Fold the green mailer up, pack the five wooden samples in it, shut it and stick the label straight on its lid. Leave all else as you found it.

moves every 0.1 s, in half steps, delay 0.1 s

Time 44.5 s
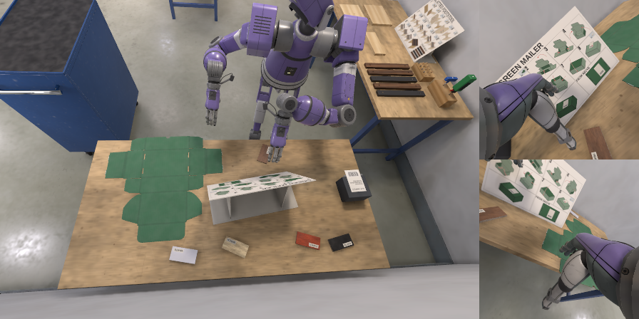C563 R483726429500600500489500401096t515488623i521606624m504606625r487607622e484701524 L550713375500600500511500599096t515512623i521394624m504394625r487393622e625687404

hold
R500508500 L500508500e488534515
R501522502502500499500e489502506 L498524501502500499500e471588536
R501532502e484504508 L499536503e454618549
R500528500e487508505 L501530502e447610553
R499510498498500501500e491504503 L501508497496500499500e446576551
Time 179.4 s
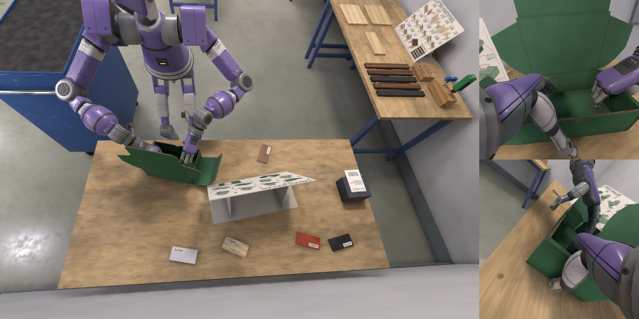C563 R411755376506599490598492484020t515520625i516565624m506544574r490543566e326696425 L444741378454589494501507600096t515522617i521385618m504384620r487384616e515706463

R499514503t500501500i500508501m500499500r500498499 L499484496
R501506502t500497500i500513501 L501472497
R503496501t500496500i499514501 L502462499
R502484499i499514501r501498499 L503454503
R501470497i500506500r501498500 L505450509
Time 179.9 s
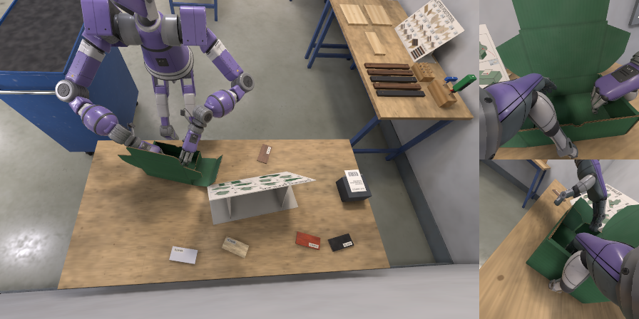C563 R412755376506599491598493483028t515516624i515575625m506543574r490542566e326696425 L444736377454589494501507600096t515522617i521385618m504384620r487384616e516704461

R500462500i500501500 L512450521
R500460500i500498500r500498501 L520448531
R497460499t500503500 L524450538
R497464499t500504500i500498500 L524456538
R493478498504502499500t499505499r500499500 L520466531
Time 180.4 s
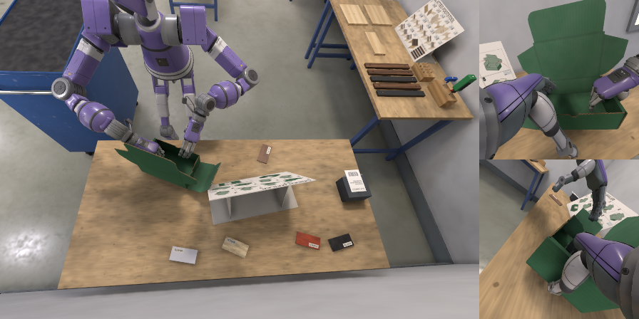C563 R412745376507599491598492483034t516512625i515579626m506543574r490540566e324693424 L448722383454589494501508600096t515522617i521385618m504384620r487384616e523697464

R488492496506504498500t499506499 L512480521
R483498493507504495500t498506499r500501500 L506492511
R483498493507504495500
R483500495508504497500r500501499 L500500500
R485500495506502498500t498505500
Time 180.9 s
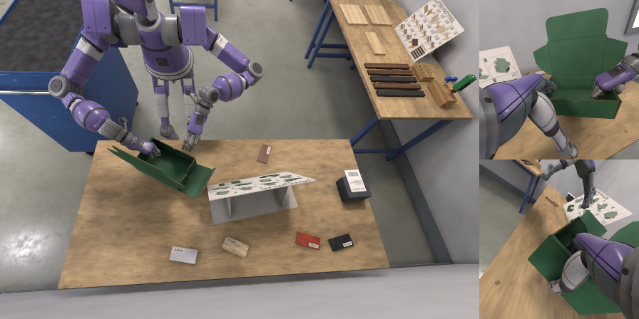C563 R408742375509600496597491480031t516515624i515578626m506544574r490540567e322691425 L452716388454589494501507600096t515522617i521385618m504384620r487384616e527692468

hold
Rt498505500
hold
hold
hold
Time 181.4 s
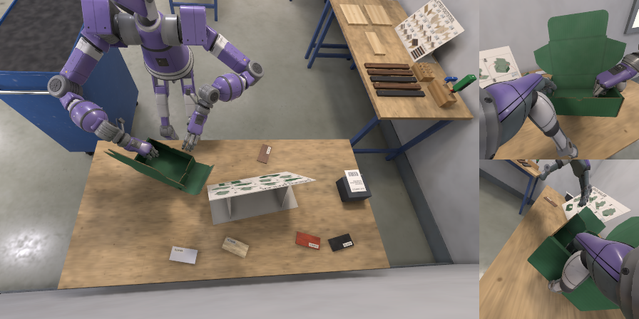C563 R406742374509600498597490478030t515516624i515578626m506544574r490540566e322691425 L452716388454589494501507600096t515522617i521385618m504384620r487384616e527692468

L500500500
Rm499500500r500500501 L501500502
hold
hold
hold
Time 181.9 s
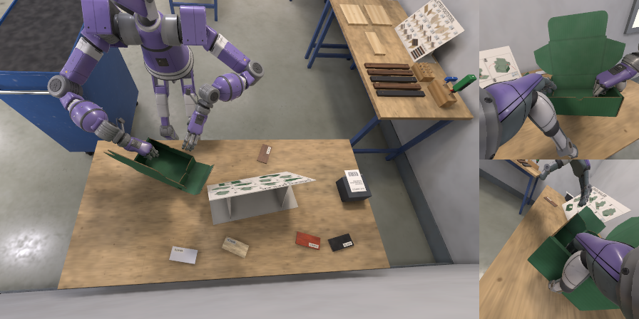C563 R407742375509600498597490478030t515516625i515578626m506544574r490541566e322691425 L452716389454589494501507600096t515522617i521385618m504384620r487384616e527692468

L500500500
Rt499503499
Rm501499500
hold
hold
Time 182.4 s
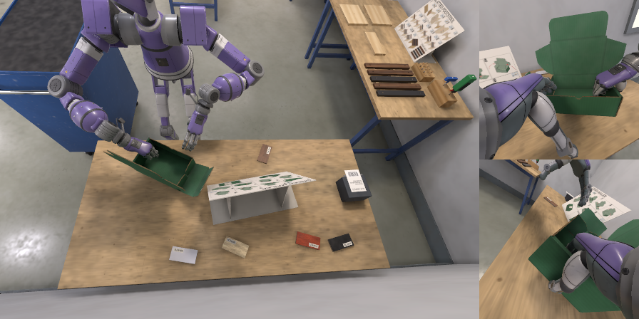C563 R407742374509600498597490478030t515516624i515578626m506544574r490541567e322691425 L452716389454589494501507600096t515522617i521385618m504384620r487384616e527692468

hold
Rr500500499
hold
R496500499
R489502500500498500500
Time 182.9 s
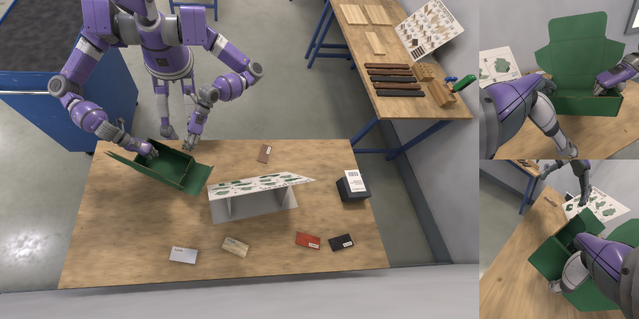C563 R407742375509600498597490478030t515516624i515578626m506544574r490541566e322691425 L452716389454589494501507600096t515522617i521385618m504384620r487384616e527692468

R479506501498494501500
R473508501496490499500t499504500r500499500
R468510501494490500500
R464512500494488502500
R458512502494486502500
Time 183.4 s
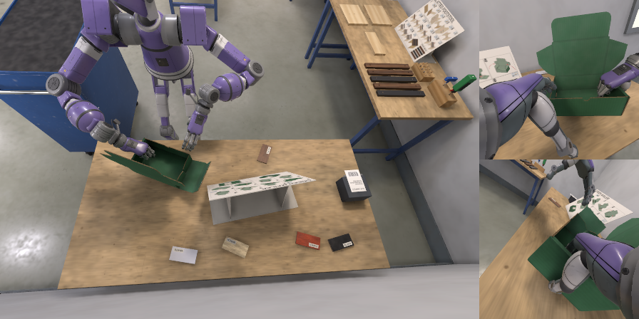C563 R401744375509600496598490485030t515516624i515578626m506544574r490540566e319691428 L452716389454589494501507600096t515522617i521385618m504384620r487384616e527692468

R456512501494484500500t499503500
R453512500492484501500e479492514
R451512501492482501500
R451510501494482502500
R451510499498482501500r500501500
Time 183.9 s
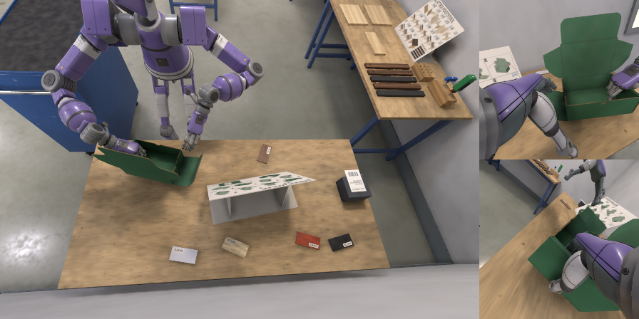C563 R389747375508599491600492500030t515516625i515578626m506544575r490540566e314690431 L452716389454589494501507600096t515522617i521385618m504384620r487384616e527692468

R450508497500484500500
R453506498500484500500t500503500
R457506499500484500500r500500501
R461508499500486500500
R468508499500488500500
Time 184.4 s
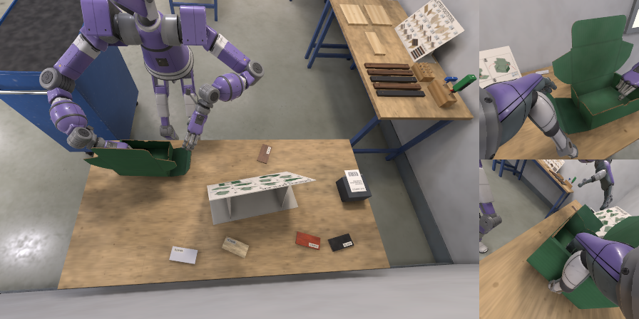C563 R376749374509599491598492516030t515516625i515578626m506544575r490541566e312690433 L452716389454589494501507600096t515522617i521385618m504384620r487384616e527692468

R471506498500490500500r500499500
R476508498500492500500t499503499
R483512500500494500500
R491512499500496500500
R497512499
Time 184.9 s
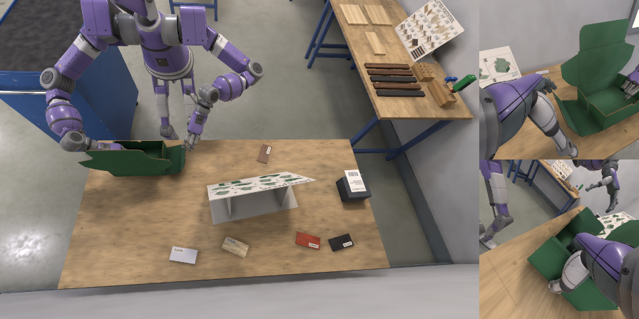C563 R368752374510599492597492524030t516515624i515578626m506544575r490540567e312690433 L452716389454589494501507600096t515522617i521385618m504384620r487384616e527692468

R500512500t498503500
R500514500m500500499
R500512500r500500499
R500512500
R500514500t500503500
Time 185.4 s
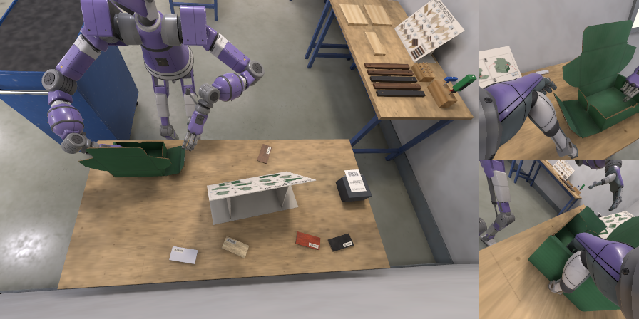C563 R368755374510599492597493525030t514516624i515578626m506544574r490540566e313691433 L452716389454589494501507600096t515522617i521385618m504384620r487384616e527692468

R501520502
R501520502t500503500m499499501r500499500
hold
hold
Rt501503500
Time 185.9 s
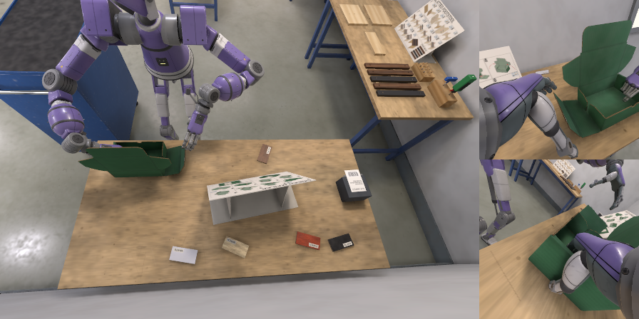C563 R368755374508599491597494525029t514516624i515578626m506543574r490540566e313691433 L452716389454589494501507600096t515522617i521385618m504384620r487384616e527692468

Lt500499501i500500501m500503501
Lt500497502i498503502m500520501r500514503
Rt501502501m501500501r501500501 Lt500494504i496507504m501557486r500549498
Lt500492504i495508504m502563464r502569473
Lt500493503i496506503m502544460r503556449
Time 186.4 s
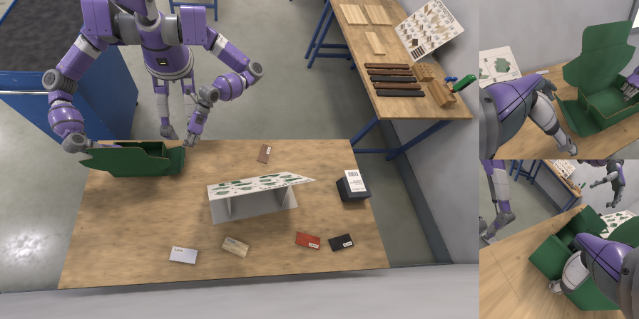C563 R368755374508599491597494525029t515516624i515578625m506543575r490540566e313691433 L452716389454589494501507600095t515518620i518389621m504428614r487420618e527692468

Lr503526459
Rr499500500 Lr501505481
Lm500501493r500501493
Lr500499495
Rt501502501m500500499r500501500
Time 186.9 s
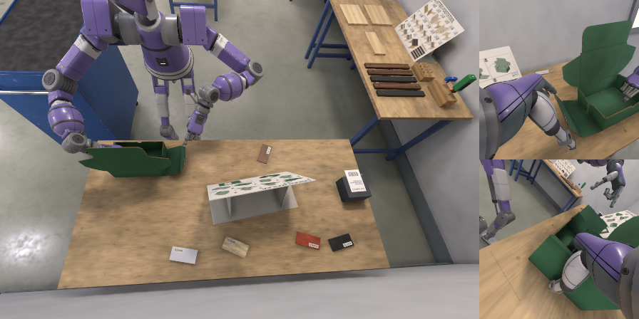C563 R368755374508599491597494525029t515516624i515578625m506543575r490540566e313691433 L452716389454589494501507600072t515512623i515394624m506456576r490461569e527692468

hold
hold
hold
Rt501501500r500499500
hold
Rt502501500
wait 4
Rm499500500
Rt502501500
hold
hold
L503502497497504499500
Rm501500500r500501500 L507504495493510498500
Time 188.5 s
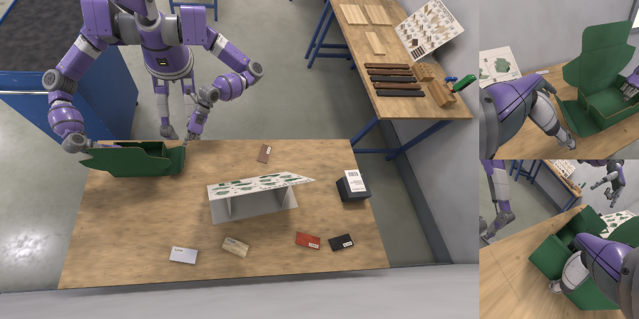C563 R368755374508599491597494525030t515516624i515578625m505544574r490540566e313691433 L452716389454589494502508600072t515512623i515394624m506456574r490460566e527692468

Rt502500501 L510506492488518496500
L513508489483524495500
L516508490481528494500
Rt501500501r500499500 L517508489479528495500
Rm500500501 L516510490479530495500
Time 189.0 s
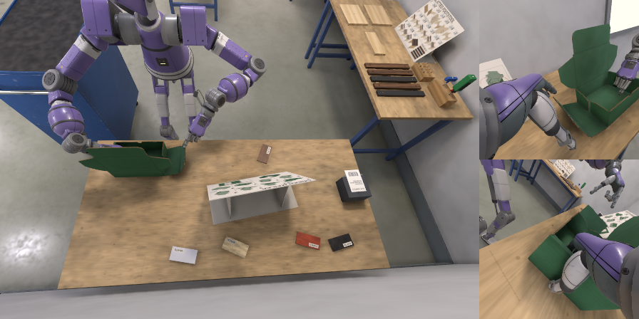C563 R368755374508599491597494525030t515516624i515578625m506544574r490541566e313691433 L455718387456589490523521595072t515512623i515394624m506456574r490460566e530688471

L516512490480530492500
L517510488478530493500
L517510488478530493500
L517508488478528493500
Rm500500499 L517510488479530495500
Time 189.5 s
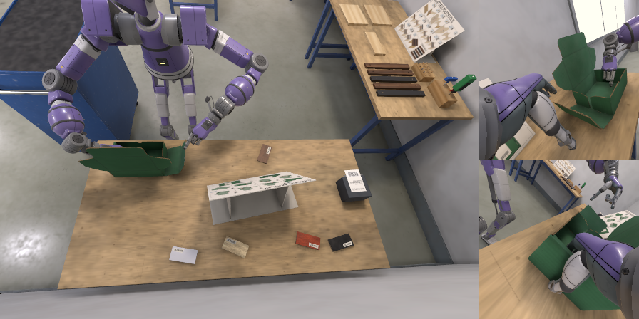C563 R368755374508599491597494525030t515516625i515578625m506544575r490540566e313691433 L460720384458590484549537579072t515512623i515394624m506456574r490460566e531685473

L517510489479530495500
L516510490478530493500
L516512490478530493500
L517510488478530493500
L517510488480530492500
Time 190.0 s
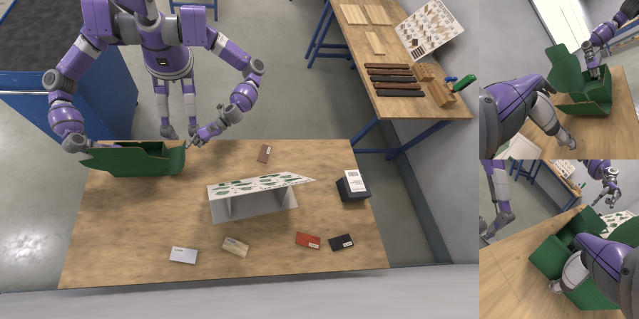C563 R368755374508599491597494525030t515516625i515578625m506544574r490540566e313691433 L465723381458588478570547554072t515512623i515394624m506456574r490460566e529690472

L516510490480530492500
L517512489478530493500
Rr500500499 L517512488478530493500
L513516489483528493500
L509524490483524493500
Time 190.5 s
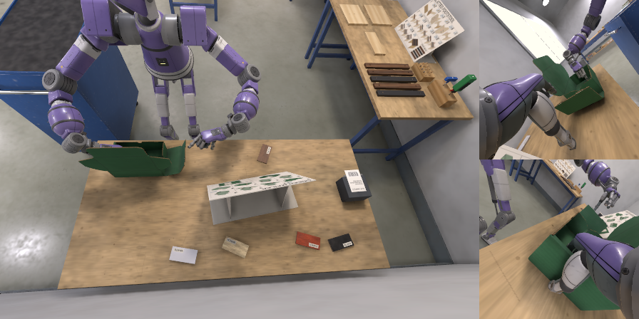C563 R368755374508599491597494525030t515516625i515578625m506544574r490540566e313691433 L469725379456586473584550522072t515512623i515394624m506456574r490460566e524697467

L504544492488516496500
Rr500500501 L494560494494510496500e483520487
Re504504499 L485568495e481520490
L482566496e479524495
Rt502500500 L482550498e482520498
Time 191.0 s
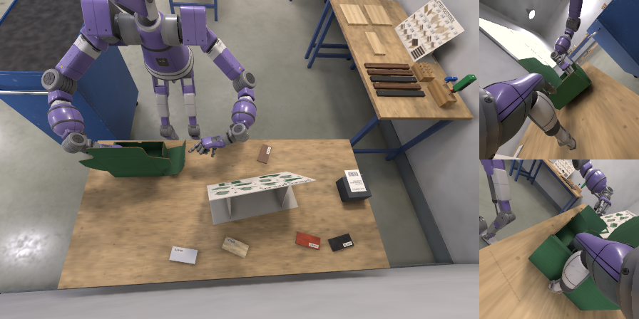C563 R368755374508599491597494525030t515516625i515578625m506544574r490540566e313691433 L468739377455585471587549509072t515512623i515394624m506456574r490460566e518702462

L486532497500500500500e489512498
L492516496
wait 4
Rt501500501
Rr500500499
L499500496
hold
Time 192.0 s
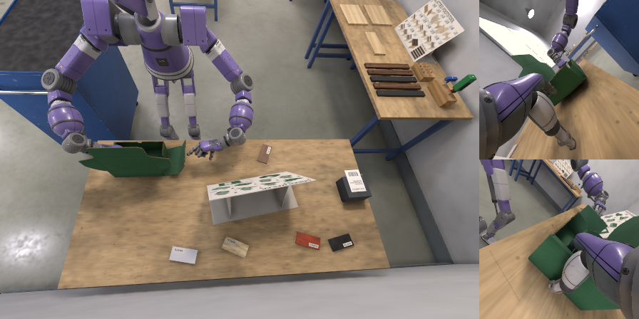C563 R368755374508599491597494525030t515516624i515578625m506544574r490540566e313691433 L466745377455585471587549509072t515512623i515394624m506456574r490460566e515705461

hold
Rr500500501 L499502498
Rm500500501
hold
hold
hold
hold
hold
hold
hold
hold
hold
Rt500500501
hold
hold
Rt500499500
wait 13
Rt501500500
hold
R499520503
Rm500500499
hold
hold
Rt500500501 L480502497501500515500t500488502i500505502
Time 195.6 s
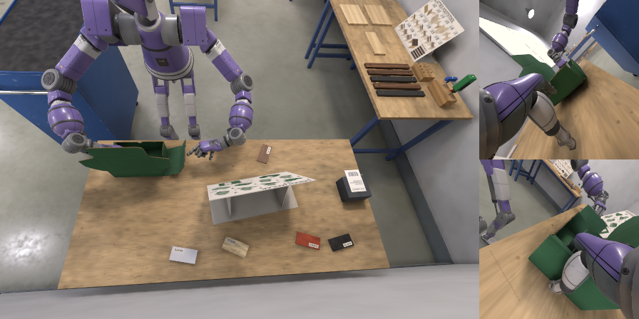C563 R368755374508599491597494525030t515516624i515578625m506544574r490540566e313691433 L466745377455585471587549509072t515512623i515394624m506456574r490460566e515705461

L457502494503502526500t500483502i500511502
L445492490505506526500t500484501i500511501
L442476487506506521500t500488500i500511500
L433472486506506521500t500488500i500511500
Rt500499501 L422474486506508521500t500486500i500512500
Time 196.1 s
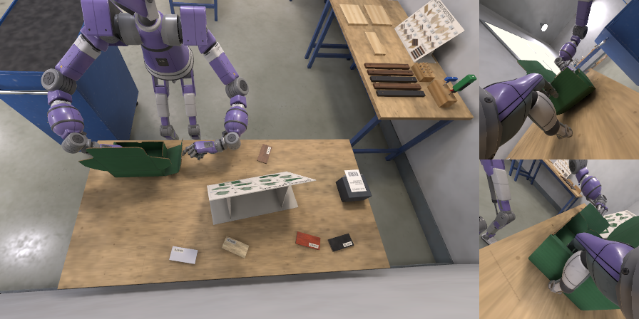C563 R368755374508599491597494525030t515516624i515578625m506544574r490540566e313691433 L455742376440576475577563508047t515494624i515408625m506456574r490460566e509710457

L422482484506508521500t500487500i500512500
L424490485506508521500t500490500i500511500e455512470
L427494486504508518500t500502500i500502500
L429498485505508515500t501491498i501512498m500500499r500500498
L436498487507508508500t502475492i503527492m500500497r500500497
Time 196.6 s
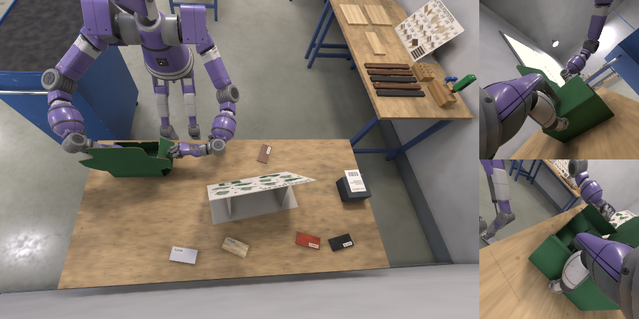C563 R368755374508599491597494525030t515516625i515578625m506544574r490540566e313691433 L434737373424563484563577506023t515478625i515425625m506456574r490460566e496713449

L444496486506506500500t504460484i506539484r500500497
L461494486505504492500t503471488i504527489m500500497r500500497
L476498487505502483500t501493497i501506498m500500497r500500497
L478504493504502475500t500500501i500498502m500500497r500500497
L480512497504502469500t499507503i498489504m500500497r500500497
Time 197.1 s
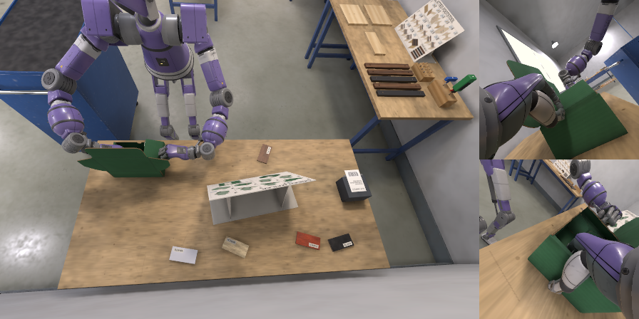C563 R368755374508599491597494525031t515515625i515578625m506544574r490540566e313691433 L422735370425566492566575507000t517459619i518449619m506456570r490459562e490712442

L482516498504500464500t499513504i498484505m500500497r500499497e520474484
L482522498504500464500m500500497
L485526499506500464500t499513504i499491502r500499499
Rt501501500 L485530499506500464500t499515504i499495501r500499500
Rt501502500 L485534501505502462500t499516505i499496501m500500502r500500502
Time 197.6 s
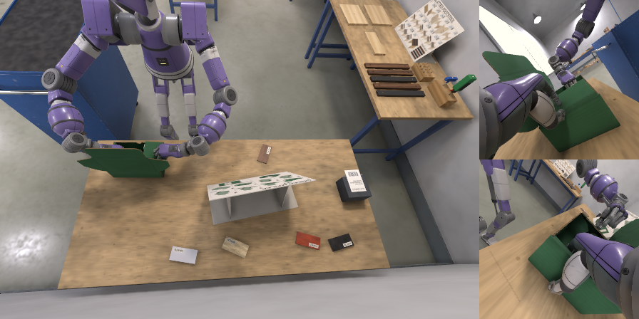C563 R368755374508599491597494525031t514514625i515578625m506544574r490540566e313691433 L421735370448585494585552509000t516460619i516433624m506456565r490458558e495704438

L487536500506502464500m500500503r500501503
Rt502502501 L488538502505502462500t498513505i500502499
Rt502502501 L489528500505500462500i501504499m500499500r499500500
L497512497503500463500t500503501i500502500m500500502r500501506
L499510498503500467500
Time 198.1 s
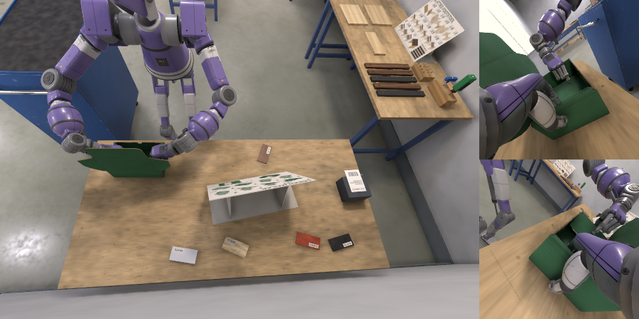C563 R368755374508599491597494525030t515516624i515578625m506544574r490540566e313691433 L419741370480598498598520510014t515473623i515431624m506456568r490459560e493697431

L499508496503500478500i499500501
Lm500500502
Li500501501m500500502
Rt501502500 Lm500500502
Li500502500m500500502
